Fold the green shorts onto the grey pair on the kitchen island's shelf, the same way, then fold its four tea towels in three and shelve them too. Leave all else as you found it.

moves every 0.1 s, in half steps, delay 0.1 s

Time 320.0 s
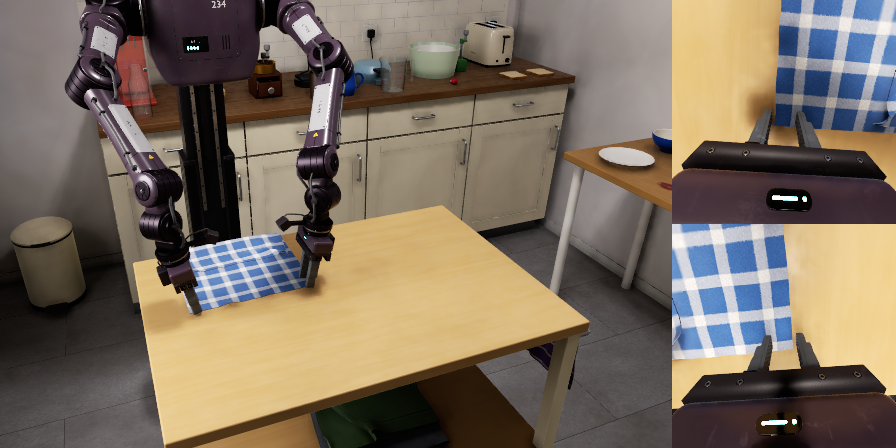C528 R427693516520598506537498407034e375579562 L487693541481598491463501593034e501580610

R498504504
R498506506 L500502504
L500504504
R498506506500500500496 L500504504500500500495
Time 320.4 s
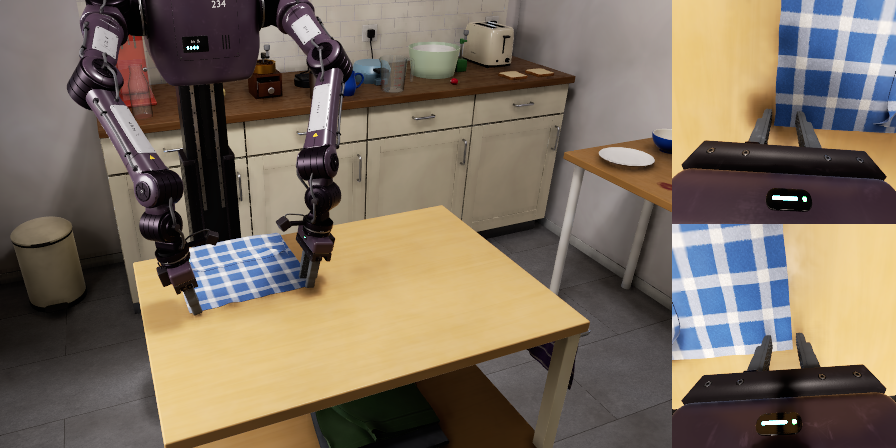C528 R427693516520598506537498407034e376580562 L487693541481598491463501593034e500580609

hold
hold
hold
R498504504500500500497
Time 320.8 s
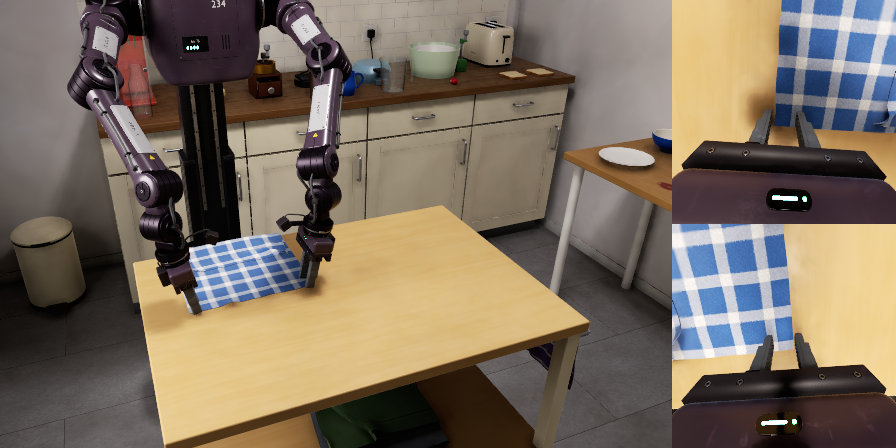C528 R427693516520598507537499407030e376580562 L487693541481598491463501593029e500580609

hold
R498506504498500499497 L500504504498500499496
hold
R498504504
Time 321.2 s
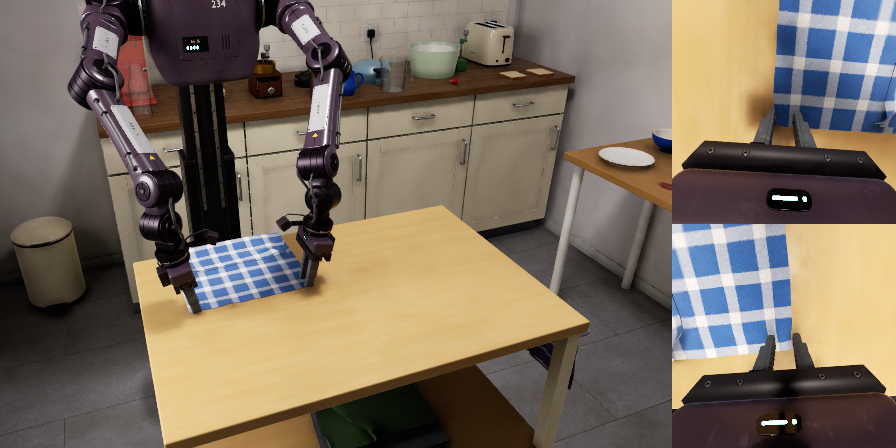C528 R426693516521598506537498407024e376580562 L487693541481598491463501593025e501580610

hold
R498504504500500500496 L500504504500500500495
hold
R498506504 L500502504
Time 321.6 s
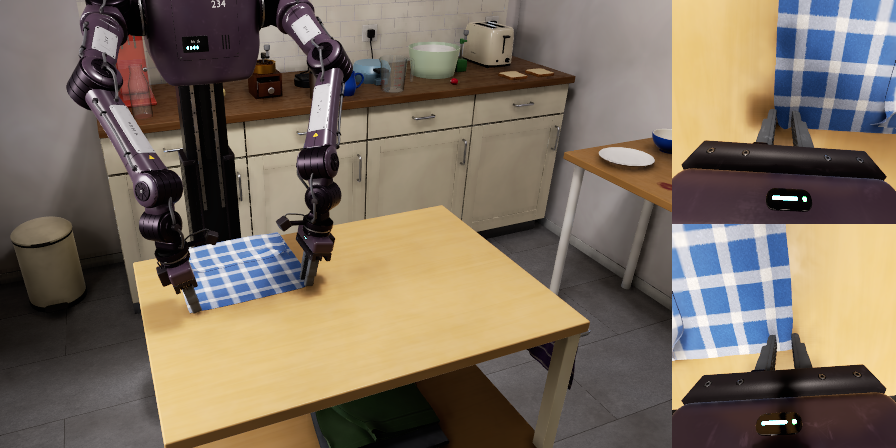C528 R426693516521598507537499407021e376580562 L487693541481598491463501593021e501580610

hold
R498504504500500500495 L500504504500500500495
hold
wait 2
R498504504499500502496 L500504504499500497496
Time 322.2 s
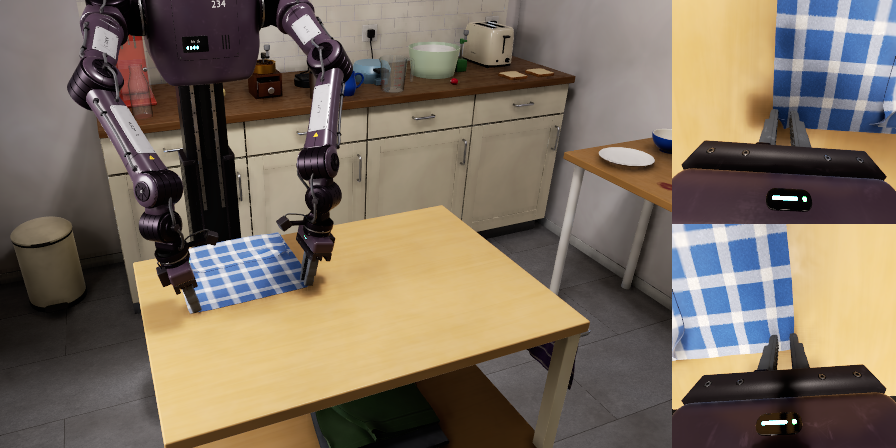C528 R426693516521598507536499407016e376580562 L487693541480598491463501593016e501580610

hold
R498506504498500499497 L501502503500500500497
hold
R498504506500500500497 L498504504500500500497
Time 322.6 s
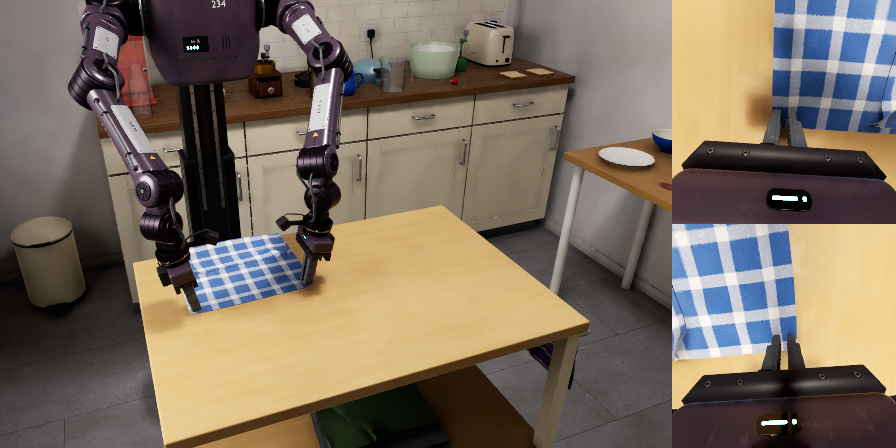C528 R426693516520598506536498407009e376580562 L487693541481598491463501593009e501580610

hold
R498504504500500500506 L500504504500500500505
hold
hold
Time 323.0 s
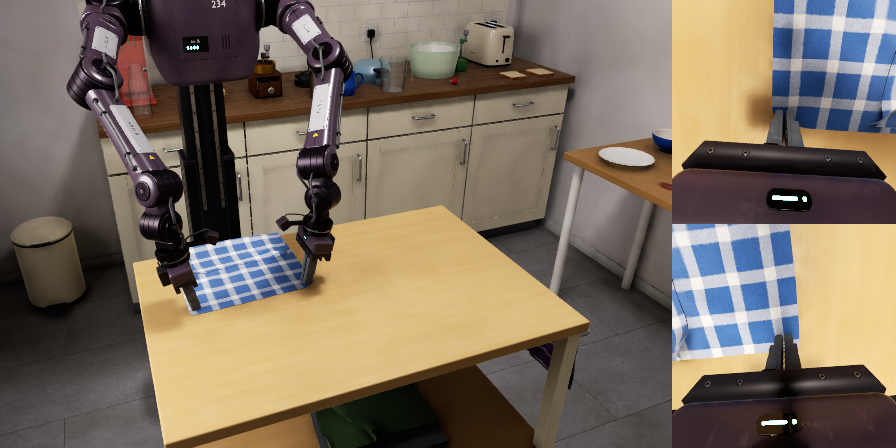C528 R426693516520598506536498407002e376580562 L487693541481598491463501593006e501580610

R498506504
hold
hold
R498504506500500500495 L498502504500500500495
L498504504
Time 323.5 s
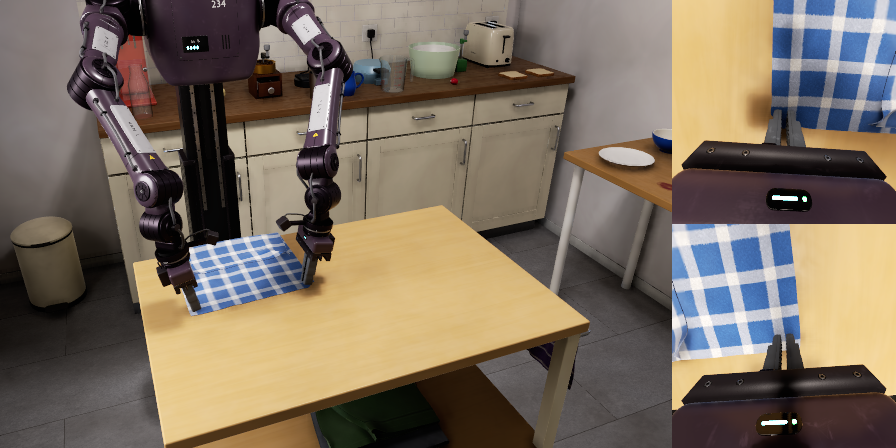C528 R426693516520598506536498407006e376580562 L487693541481598491463501593007e501580610

hold
R498506506
hold
R498504506
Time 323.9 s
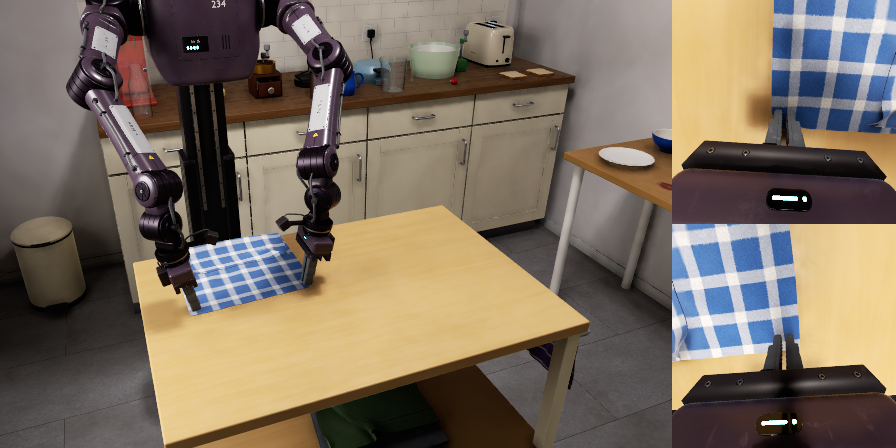C528 R426693516520598506536498407000e376580562 L487693541481598491463502593000e501580610

hold
hold
R498506506
hold
R498504506
hold
hold
R498506506
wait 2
R498504506
